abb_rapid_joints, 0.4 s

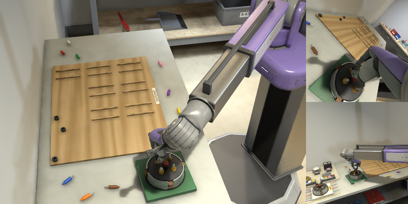R joints -31 86 214 -31 -104 120, 657 249 950, 1 1 -100, -2 -100 -1, 0, tips 15 33 122, 16 59 122, 7 33 70, -8 29 64, -17 31 57. Torso joints 705. Base. Camera 997 916 1847, -32 -67 -67, -90 43 0
MoveAbsJ [-31.1,85.6,213.9,-31.5,-104.5,119.7], vmax, fine, tool0;
g_MoveTo 0.0;
Set_thumb [15.3,33.5,121.5];
Set_index [16.5,59.3,121.8];
Set_middle [6.7,32.6,69.7];
Set_ring [-7.8,28.8,64.4];
Set_little [-16.9,31.0,56.6];
Set_torso [704.8];
Set_base [0.0,0.0,0.0];

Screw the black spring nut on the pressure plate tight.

MoveAbsJ [-29.7,85.8,247.0,-25.4,-113.0,134.4], vmax, fine, tool0;
Set_thumb [19.3,50.9,114.5];
Set_index [19.1,43.5,117.1];
Set_middle [6.6,32.2,70.3];
Set_ring [-8.1,29.0,62.8];
Set_little [-16.3,30.4,58.2];
Set_base [0.1,-0.1,0.0];
